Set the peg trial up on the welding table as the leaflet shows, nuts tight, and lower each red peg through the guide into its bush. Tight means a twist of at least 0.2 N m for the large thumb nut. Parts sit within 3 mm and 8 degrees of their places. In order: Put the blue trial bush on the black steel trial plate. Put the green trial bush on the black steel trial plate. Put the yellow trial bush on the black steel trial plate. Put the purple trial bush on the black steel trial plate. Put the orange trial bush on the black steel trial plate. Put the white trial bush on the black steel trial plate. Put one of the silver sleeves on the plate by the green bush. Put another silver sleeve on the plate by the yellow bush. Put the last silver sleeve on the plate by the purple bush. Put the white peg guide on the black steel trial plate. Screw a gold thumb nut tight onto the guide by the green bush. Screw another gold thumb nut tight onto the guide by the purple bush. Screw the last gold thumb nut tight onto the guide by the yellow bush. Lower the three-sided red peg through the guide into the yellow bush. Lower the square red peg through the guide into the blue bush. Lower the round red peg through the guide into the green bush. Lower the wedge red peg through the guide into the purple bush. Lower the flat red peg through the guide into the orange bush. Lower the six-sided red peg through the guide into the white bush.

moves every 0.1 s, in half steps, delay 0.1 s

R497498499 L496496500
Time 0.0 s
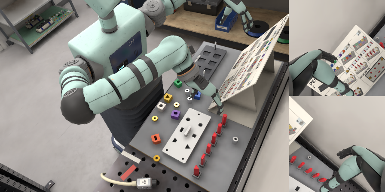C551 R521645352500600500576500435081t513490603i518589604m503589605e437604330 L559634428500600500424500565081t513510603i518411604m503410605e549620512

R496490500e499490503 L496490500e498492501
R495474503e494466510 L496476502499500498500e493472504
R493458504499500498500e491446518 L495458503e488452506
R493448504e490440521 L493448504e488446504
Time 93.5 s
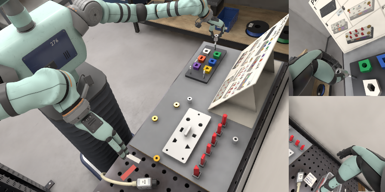C551 R454625313500600500576500435081t513490603i518589604m503589605e365573305 L557687482501600504400500508013t513473604i518449605m504448605e464652505

L496506500
L496504500t502488497
L497502499
L498502501
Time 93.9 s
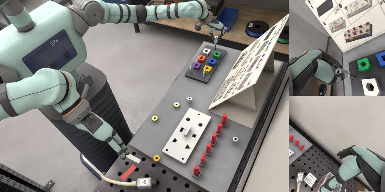C551 R454625313500600500576500435081t513490603i518589604m503589605e365573304 L557689482501600506400501508013t513473604i518449605m504448605e463653505

L498502501
L497502499
hold
hold
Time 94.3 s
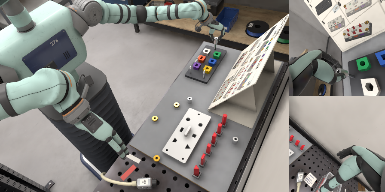C551 R454625313500600500576500435081t513490603i518589604m503589605e365573304 L557691482501600506400501508013t513473604i518449605m504448605e463654504

hold
L497504499
L497514499
L497528499
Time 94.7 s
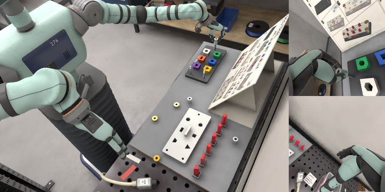C551 R454625313500600500576500435081t513490603i518589604m503589605e365573305 L557692482501600506400501508013t513473604i518449605m504448605e463654504

L497538499
L498536501
L498530501
L497520499
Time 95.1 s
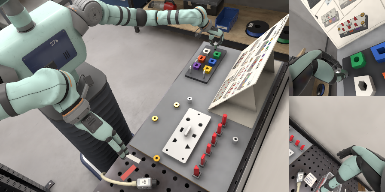C551 R454625313500600500576500435081t513490603i518589604m503589605e365573305 L557700482501600505400501508013t514474605i518449605m504449605e463657502

L497508499t500487496
L497500499
L496498502502500499500
hold
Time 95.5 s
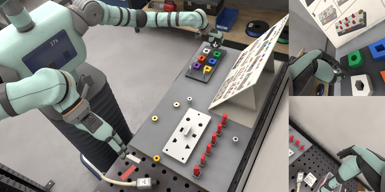C551 R454625313500600500576500435081t513490603i518589604m503589605e365573305 L557703482502600506400501508012t513474604i518449605m504448605e462658501

hold
L497498499t500490497i499505498m500503499
Lt500497499i500502499m500501499
Lt500501500i500499500m500499500
Lt500501500i500499500m500499500
Lt500502500i500498500m500498500
Lt500502500i500498500m500498500
Lt500505500i500495500m500495500
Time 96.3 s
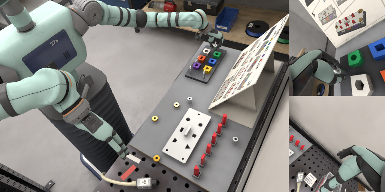C551 R454625313500600500576500435081t513490603i518589604m503589605e365573305 L557703482502600506400501508017t513476605i518447605m503446605e462658501

Lt500504500i500495500
hold
hold
Lm500499500
hold
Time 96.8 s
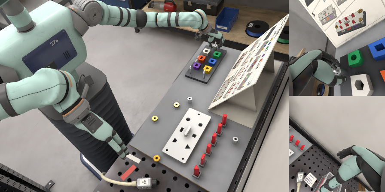C551 R454625313500600500576500435081t513490603i518589604m503589605e365573305 L557703482502600506400501508026t513480605i518442605m503442605e462658502

L498492501
L498482501
L497468499
L495450494
L487438484
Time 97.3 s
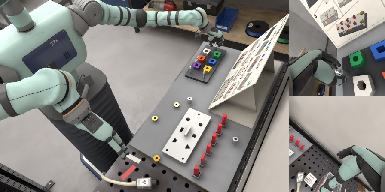C551 R454625313500600500576500435081t513490603i518589604m503589605e365573305 L557700482502600506400501508026t513480605i518442605m503441605e462657502

L477448463498502501500
L464466438
L453482421498504501500
L448494410498504501500
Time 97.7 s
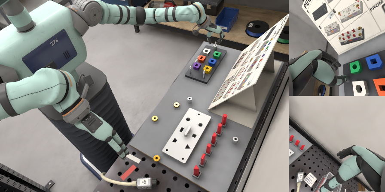C551 R454625313500600500576500435081t513490603i518589604m503589605e365573305 L553690474502600506400501509027t513480605i518442605m503441605e462656504

L447498404496504502500
L446498402t500503500i500496500m500497500
L444498403496504502500e500532460
L444498403m500497500
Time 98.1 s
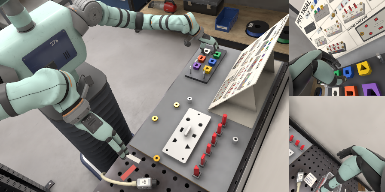C551 R454625313500600500576500435081t513490603i518589604m503589605e365573305 L541689453502600504401501511028t513481605i518441605m503440605e461661500

L444498403498504501500
L445498405498504501500t500501500
L447498404496504502500
L447498404496504502500
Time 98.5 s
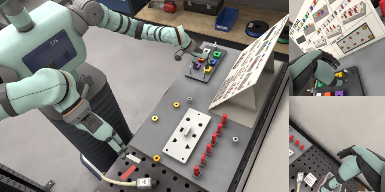C551 R454625313500600500576500435081t513490603i518589604m503589605e365573305 L530690432501600503401501514033t513483605i518438605m503438605e461668489

L445498405496504502500
L447500408
L456508422498502501500
L465516439498504501500
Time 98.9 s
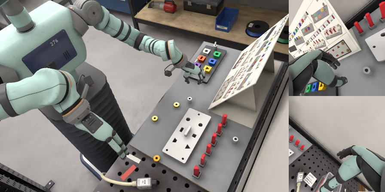C551 R454625313500600500576500435081t513490603i518589604m503589605e365573305 L518690410500600501401500516033t513484605i518438605m503438605e460674474

L478518466
L490516489
L496510500
L498502501
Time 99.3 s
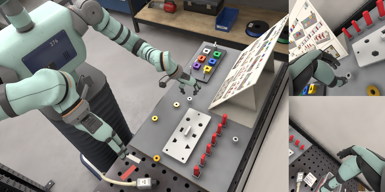C551 R454625313500600500576500435081t513490603i518589604m503589605e365573305 L513695402500600500402500518033t513484605i518438605m503438605e459676469

hold
hold
L498502501
L498510501
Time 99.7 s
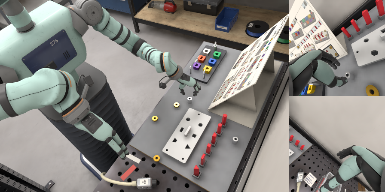C551 R454625313500600500576500435081t513490603i518589604m503589605e365573305 L513695401500600500402500518033t513484605i518438605m503438605e459676469

L498522501
L501532502e502496513
L501532502
L498530501t500497500i500502500m500503500
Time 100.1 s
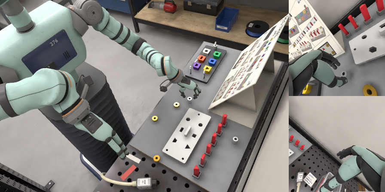C551 R454625313500600500576500435081t513490603i518589604m503589605e365573305 L513701402500600500402500518033t513484605i518438605m503438605e458676471

L496522502i500500501m500501500
L498512501t500493499i500503500m500502500
L497504499t500498500i500503500m500502500
Lt500496499
